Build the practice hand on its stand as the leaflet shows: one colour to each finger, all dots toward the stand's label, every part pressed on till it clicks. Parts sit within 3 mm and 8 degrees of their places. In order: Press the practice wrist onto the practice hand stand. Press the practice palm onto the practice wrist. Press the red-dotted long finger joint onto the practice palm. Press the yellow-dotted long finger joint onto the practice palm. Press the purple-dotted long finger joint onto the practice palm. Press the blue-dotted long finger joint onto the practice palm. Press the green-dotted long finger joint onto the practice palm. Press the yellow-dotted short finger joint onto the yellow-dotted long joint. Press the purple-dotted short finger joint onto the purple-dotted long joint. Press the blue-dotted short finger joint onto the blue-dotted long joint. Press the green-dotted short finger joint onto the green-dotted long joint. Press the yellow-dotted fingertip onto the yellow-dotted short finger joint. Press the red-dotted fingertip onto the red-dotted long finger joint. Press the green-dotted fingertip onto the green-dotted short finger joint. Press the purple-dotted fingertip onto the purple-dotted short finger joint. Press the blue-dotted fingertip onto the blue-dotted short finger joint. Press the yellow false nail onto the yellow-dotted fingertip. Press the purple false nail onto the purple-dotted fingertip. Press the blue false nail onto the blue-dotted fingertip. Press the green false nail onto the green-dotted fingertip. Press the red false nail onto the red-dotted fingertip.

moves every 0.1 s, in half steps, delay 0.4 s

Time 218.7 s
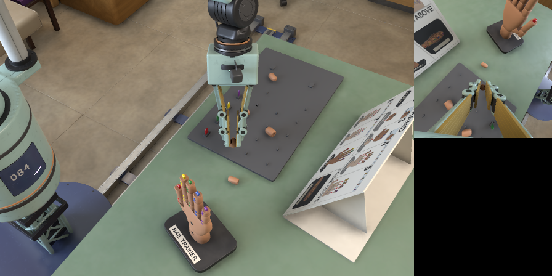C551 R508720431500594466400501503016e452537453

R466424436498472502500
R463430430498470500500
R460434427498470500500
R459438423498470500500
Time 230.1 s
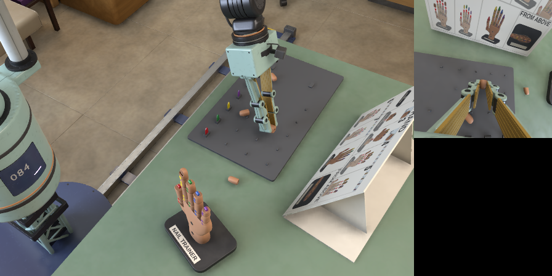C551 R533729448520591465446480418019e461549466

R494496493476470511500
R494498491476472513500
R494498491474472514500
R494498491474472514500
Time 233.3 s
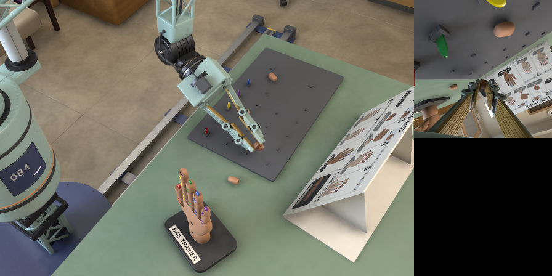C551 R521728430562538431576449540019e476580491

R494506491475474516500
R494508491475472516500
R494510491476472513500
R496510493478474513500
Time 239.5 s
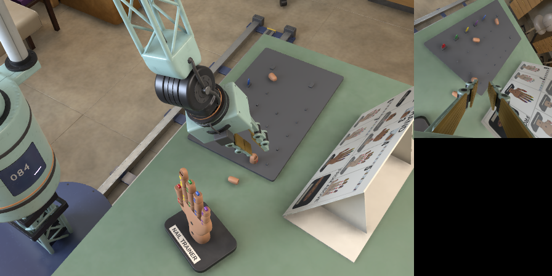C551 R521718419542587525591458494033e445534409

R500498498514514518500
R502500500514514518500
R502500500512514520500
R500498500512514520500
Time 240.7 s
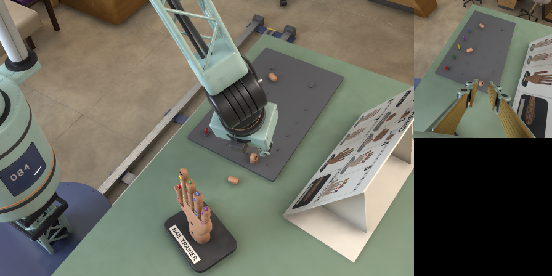C551 R521717418513592538592504460033e450540405

R501510504
R500506502
R500502502
hold
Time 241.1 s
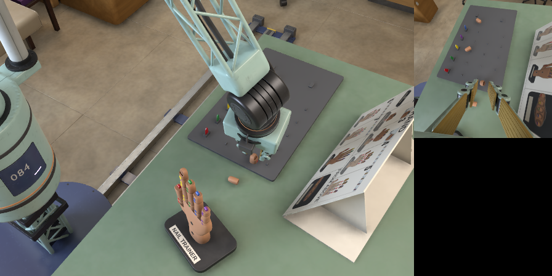C551 R522722419505593537589512456033e456545406

hold
hold
R497506505497504495500
R496512509493508487500
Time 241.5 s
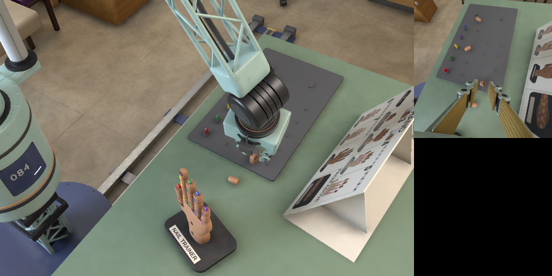C551 R522723419505593536589512456033e456545406

R492514512490510484500
R494516509491508486500
R498526511494506491500
R504534511
R506530509
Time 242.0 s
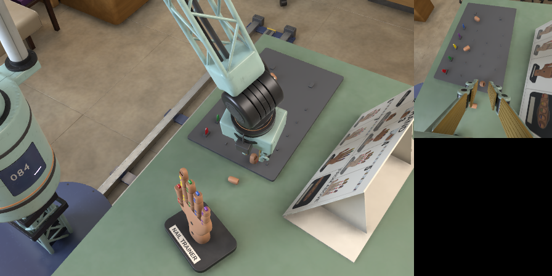C551 R522725420512593534588506452033e455543408

R503518505
R501508504
R500506502
hold
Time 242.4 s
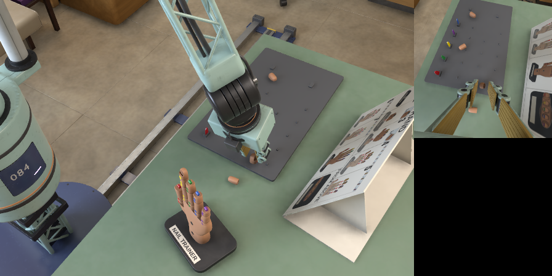C551 R522731422518594530586500449033e457545410

hold
hold
R500500502500500500477
hold
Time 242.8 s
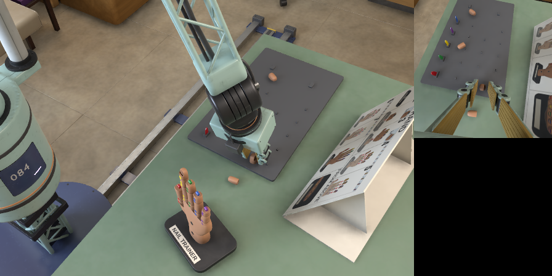C551 R522732423518594530586500449032e458546410

hold
hold
hold
hold
hold
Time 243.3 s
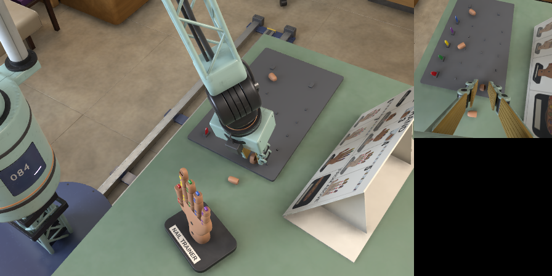C551 R522732423518594530586500449028e458546410

hold
R500494498
R500486500500502498500
R500478500501508496500
R498476500501514496500
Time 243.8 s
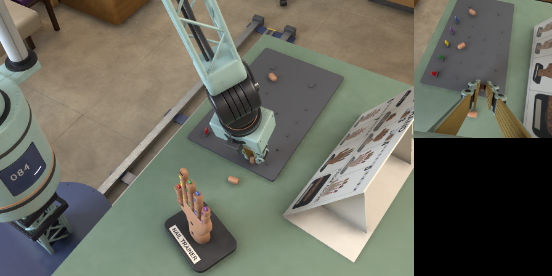C551 R522732423518594530586500449019e458546410

R493480497503522493500
R491484494503526493500
R485486489500530492500
R481486488501530494500
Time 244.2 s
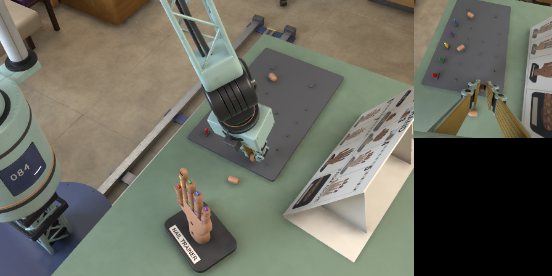C551 R522729423521593529583498445019e455543411

R477486487499532496500
R476484485500532498500
R472484485500532500500
R472482483500530500500
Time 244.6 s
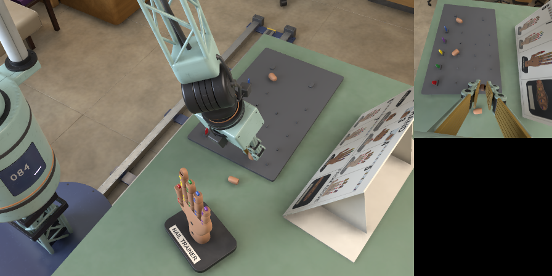C551 R519725421532591525570495429019e450538411

R470478482498530498500
R468478482498532498500
R465476481498532500500
R465474479498532500500
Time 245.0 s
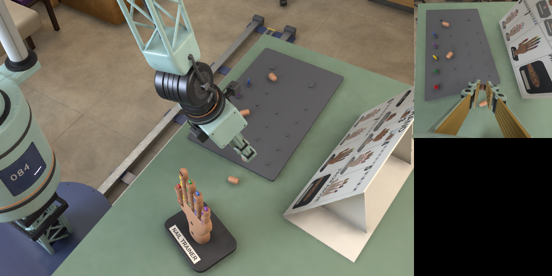C551 R514722418538591517552494415019e445533413

R465474479498532500500
R463472479496532501500
R464472477496532501500
R462470475496530501500
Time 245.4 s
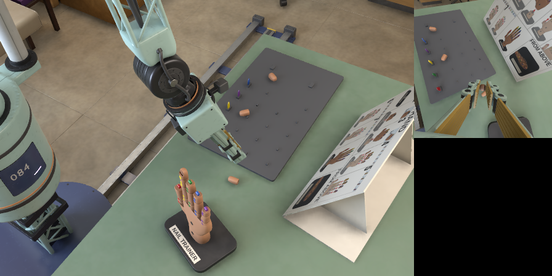C551 R507717414542590507531493405019e438527416

R464470475496530501500
R462470475496532503500
R462470475496532503500
R462470475496532503500
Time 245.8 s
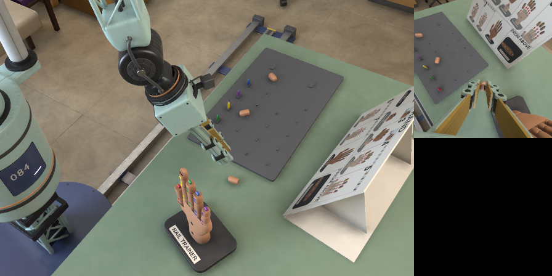C551 R499711409543590497509492401019e430521419

R464470475496532501500
R464472475496532501500
R466474472498532500500
R466474472500532502500
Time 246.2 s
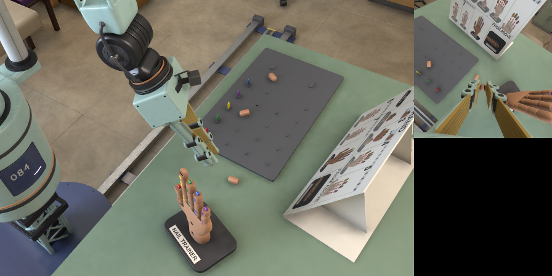C551 R491704404541590486487491401019e422516423

R468474472500530502500
R470476474500530502500
R474478473502532502500
R476480474504532501500
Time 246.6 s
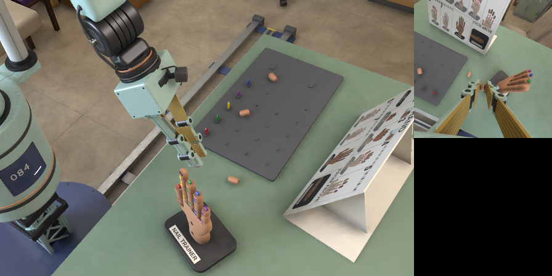C551 R483698399537590478465491407019e413511425

R481482475504532501500
R483482477506530499500
R488486480506530501500
R492488479508530500500
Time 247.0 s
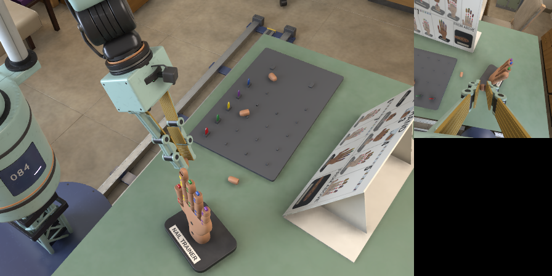C551 R477693394531591473446493416019e406508426

R498492482508530500500
R501498484506528501500
R505510487504522501500
R508520488504514501500
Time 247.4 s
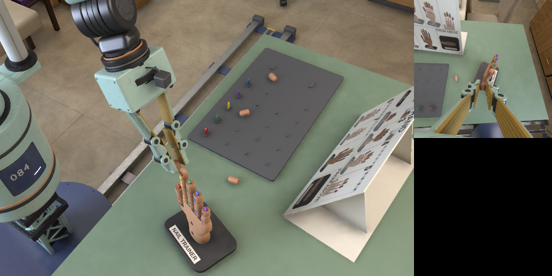C551 R475690389526592471429498430019e402506425

R506524491502508502500
R503518495
R502512498500502498500
R502506498
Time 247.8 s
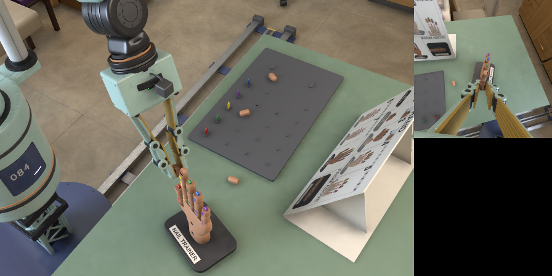C551 R475692386520594472419500442019e405508423

hold
R500500500
R500502500
hold
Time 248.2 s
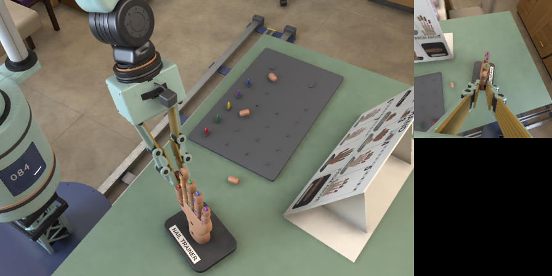C551 R476695385520594472417501444019e409509422

hold
hold
R500502500
R498506500502500500500
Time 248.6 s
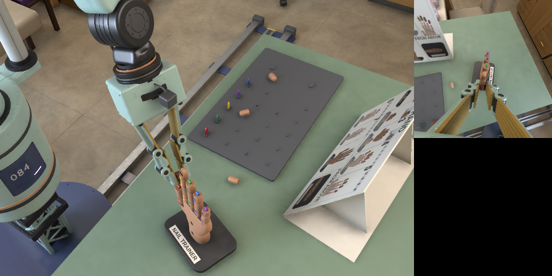C551 R476695385520594472418501443019e409509422

R498510500
R498510500
R498512500
R500512500
R500512500
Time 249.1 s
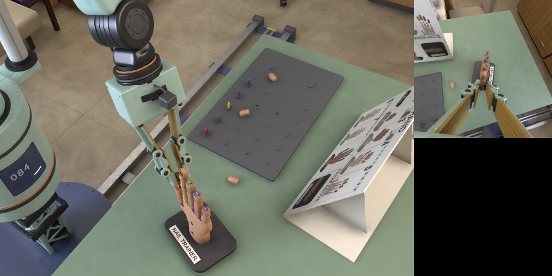C551 R476696385520594472418501443019e410510421

R500512500
R500512500
R500512500
R500510500
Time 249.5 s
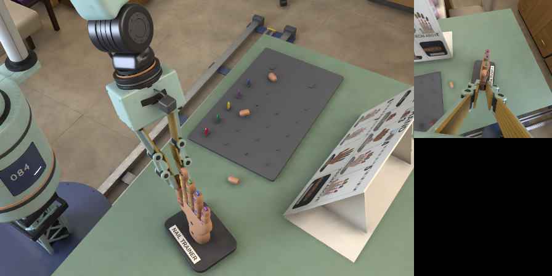C551 R476698385520594473418501443019e412511421

R500512500
R502516500
R502518498
R504516497
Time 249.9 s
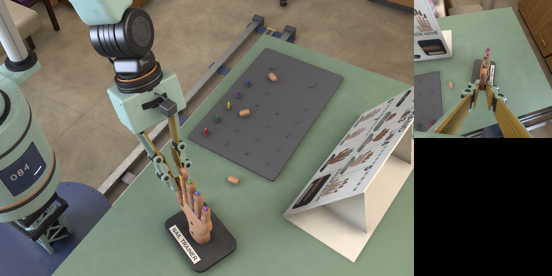C551 R475700385520594473418501443019e414512420

R500500500
hold
hold
hold
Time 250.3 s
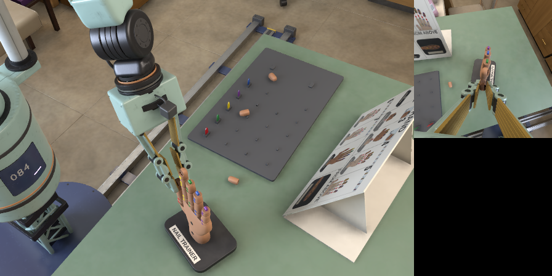C551 R475702386521594472418501443019e416513420

hold
hold
R502500500500500500513
hold
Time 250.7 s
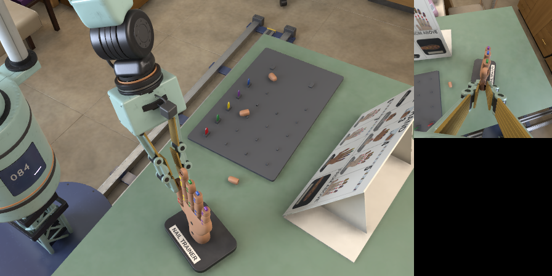C551 R475702386520594472418501443019e416513420

hold
hold
hold
hold
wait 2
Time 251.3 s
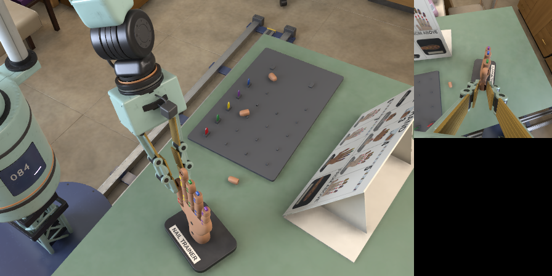C551 R476702385520594472418501443032e416513420

R500492500
R500482500500500498500
R500466502499500494500
R503458505498498492500
R515460523498494492500
R531470540499486494500
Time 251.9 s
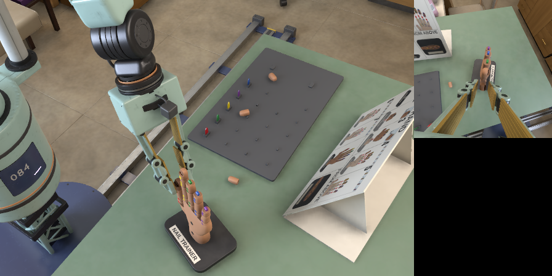C551 R476701385520594472418501443032e414512420

R540486555500478498500
R541496557502470500500
R538502553504464499500
R533504548504460501500
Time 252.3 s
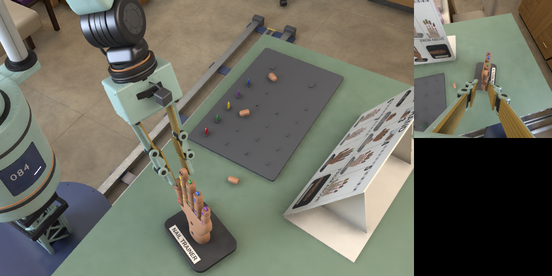C551 R478693389526592472419505441032e406508425

R530504545506458501500
R531506540506460501500
R523504530504470499500
R517502523504480499500
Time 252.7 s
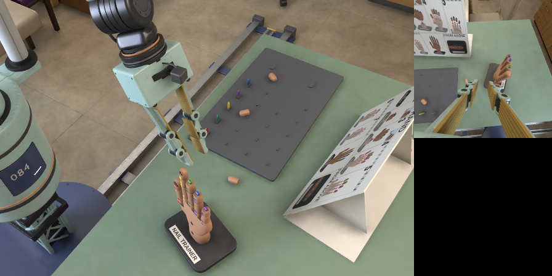C551 R486692400531592478434505425032e408508428

R514500518504484499500
R513500514502486500500
R513502516502486500500
R514502519502484500500
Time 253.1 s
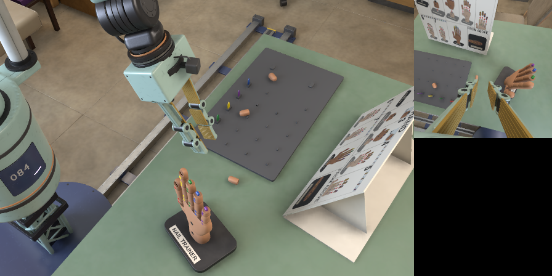C551 R491693408534593488454505411032e410509427

R518502525502478502500
R521504532502474502500
R526504537502470502500
R531506542502464502500
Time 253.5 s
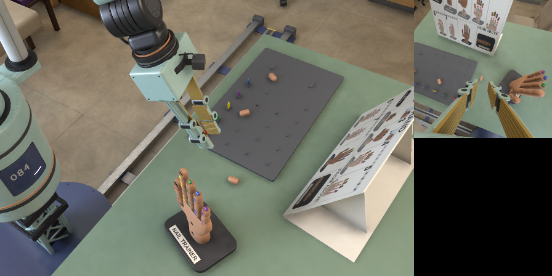C551 R493694411536593492463506407032e411510427

R534508546502462502500
R535510548504462501500
R537508549504460499500
R535508550504460499500
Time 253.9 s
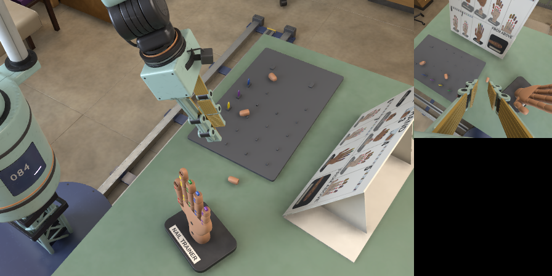C551 R498695418536593500482507402032e415512427

R537508551504460497500
R535508552504460497500
R535510552504460497500
R535510550504460497500
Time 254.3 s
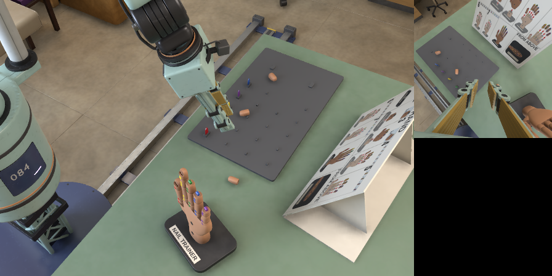C551 R505698428533594510511507401032e422515428

R535512550504460497500
R537512549504460497500
R535512550501462496500
R535514550501462496500
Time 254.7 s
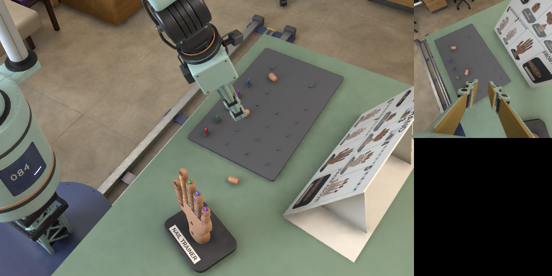C551 R512701439529594520538508408032e430520429

R533514552503460495500
R535516548504460497500
R532514546503462495500
R531514549501462496500
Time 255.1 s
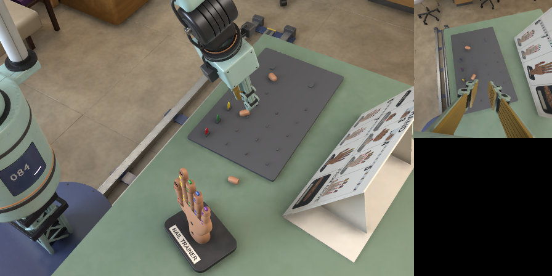C551 R519703449523593527563507422032e438525432

R531516549501462496500
R530518547501462496500
R528516545501460496500
R526516544501460496500
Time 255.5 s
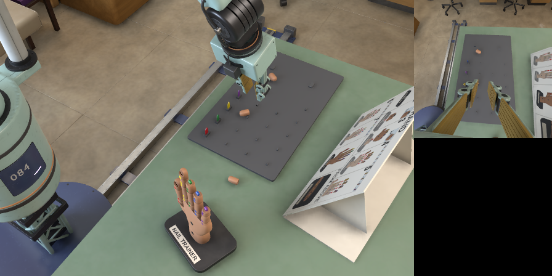C551 R525707459516593533582506443032e446531435

R527518541501462496500
R527518541501462496500
R526518544499462496500
R523518540499462496500
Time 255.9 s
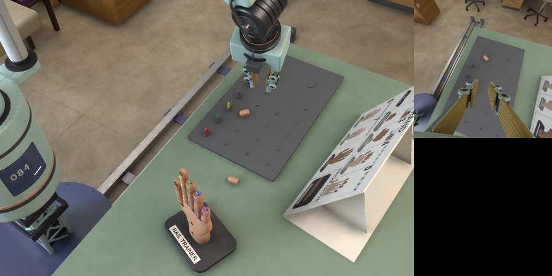C551 R531710469507593536595505469032e454539439

R522518538499462496500
R522520536499462496500
R520520539499462496500
R520520539499462496500
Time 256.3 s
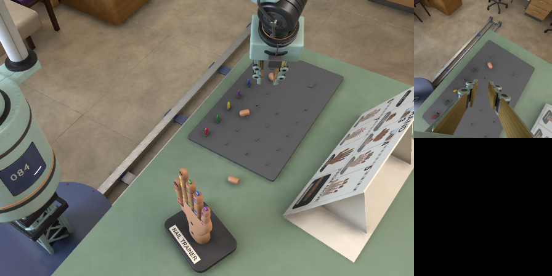C551 R536714477498593536600503497032e462546445

R523526542499466496500
R525536552497470496500
R520538549498478498500
R515526534500490498500
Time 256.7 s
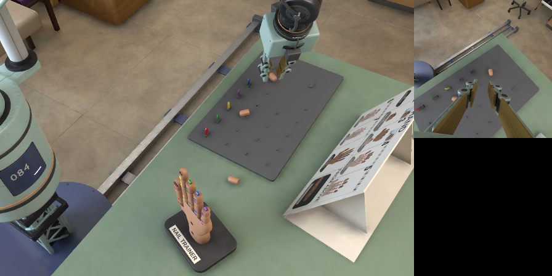C551 R541718485490594533597501526032e468554451

R507512515502498498500
hold
R500502502
hold
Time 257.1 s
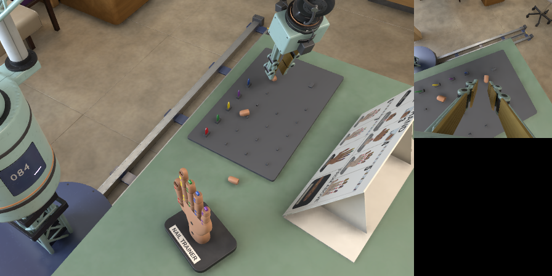C551 R545725495484594529589502545032e474564459

hold
hold
R499516506
R497532513500500498500
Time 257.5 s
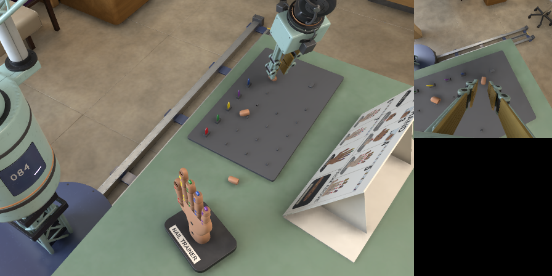C551 R546725496485594529590501545032e474564459

R495540515
R495532513
R498522509
R497514507
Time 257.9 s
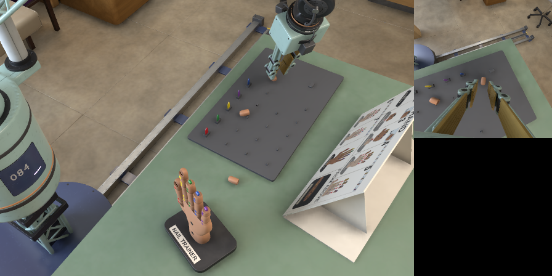C551 R545729497485594529590500544032e475565460

R498508502
hold
R500504500
hold
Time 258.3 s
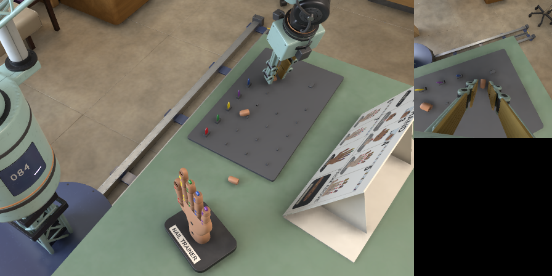C551 R545734499486595529590500545032e477568461

hold
R500500500502500500476
hold
R500500500500500500500
hold
